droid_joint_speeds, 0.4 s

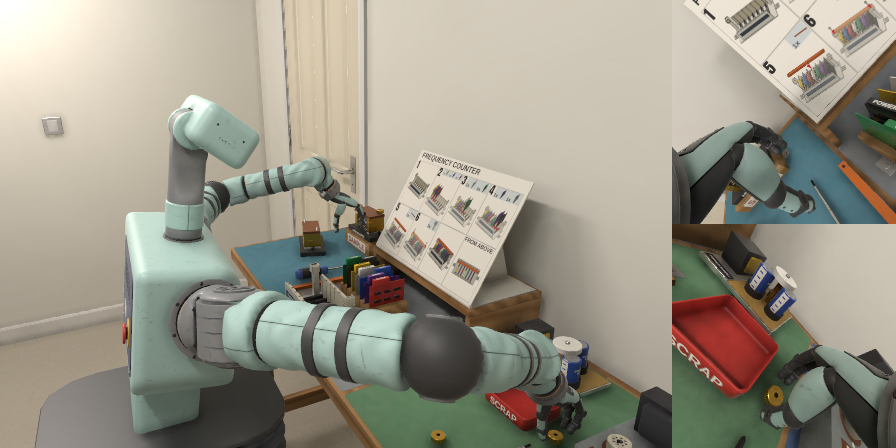R joints 92 80 -104 95 -123 37 -137, 588 -363 22, 0 0 -100, 100 2 0, 39, tips 13 13 104, 18 65 105, 3 66 105. L joints 47 82 -23 97 96 -81 49, 562 415 147, 0 0 -100, -100 0 0, 66, tips 13 0 104, 18 -78 105, 3 -79 106. Torso joints 210. Base. Camera -31 -876 658, 37 87 -33, 92 -40 -2

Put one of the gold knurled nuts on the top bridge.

[-0.03, -0.02, -0.01, -0.01, -0.07, -0.05, 0.09, 0.51, 0.000, 0.000, 0.000, 0.000, 0.000, 0.000, 0.000, 0.000, 0.000, 0.00, 0.00, 0.00, 0.00, 0.00, 0.00, 0.00, 0.18, 0.000, 0.000, 0.000, 0.000, 0.000, 0.000, 0.000, 0.000, 0.000, 0.001, 0.000, 0.000, 0.000]
